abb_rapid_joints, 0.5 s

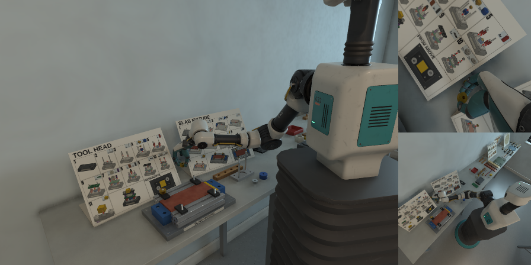R joints 3 37 96 9 -71 40, 444 -502 89, -4 -7 -100, 81 -59 1, 20, tips 16 29 124, 24 64 125, 6 64 125, -10 43 55, -22 42 51. Torso joints 461. Base. Camera 489 625 664, -11 -93 -35, -99 13 -4
MoveAbsJ [3.2,36.8,95.6,9.4,-71.5,40.4], vmax, fine, tool0;
g_MoveTo 19.7;
Set_thumb [15.5,29.4,124.0];
Set_index [24.0,63.8,124.9];
Set_middle [6.5,64.3,125.1];
Set_ring [-9.7,43.4,55.4];
Set_little [-22.0,41.7,50.8];
Set_torso [461.4];
Set_base [0.0,0.0,0.0];

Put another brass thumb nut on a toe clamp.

MoveAbsJ [-7.7,43.3,116.1,12.3,-75.4,46.5], vmax, fine, tool0;
g_MoveTo 4.9;
Set_thumb [16.5,43.2,120.0];
Set_index [23.1,58.6,123.4];
Set_middle [6.1,57.5,122.7];
Set_ring [-9.9,42.9,55.6];
Set_little [-21.6,41.7,50.9];
Set_base [-0.1,-0.1,0.0];
